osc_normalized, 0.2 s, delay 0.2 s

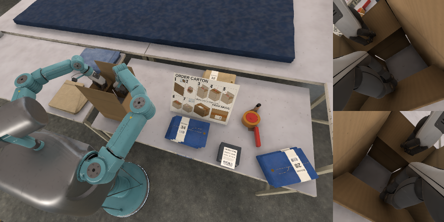R 533 -48 1015, -5 -27 -96, 16 95 -27, 0, tips 11 47 122, 21 46 124, 3 51 127. L 530 131 1016, -5 26 -96, -18 95 27, 0, tips 13 -45 123, 22 -50 125, 3 -49 126. Base. Camera 65 -587 1850, 43 25 -87, 32 -94 -11

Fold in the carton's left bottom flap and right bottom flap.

[-0.006, 0.017, 0.163, 0.271, -0.040, 0.013, 1.00, 0.001, -0.025, 0.013, 0.003, 0.037, 0.012, 0.001, 0.023, 0.002, -0.006, -0.016, 0.166, -0.262, -0.051, -0.002, 1.00, 0.000, 0.000, 0.000, 0.001, -0.010, -0.002, 0.000, -0.010, -0.004, 0.000, 0.000, 0.000]
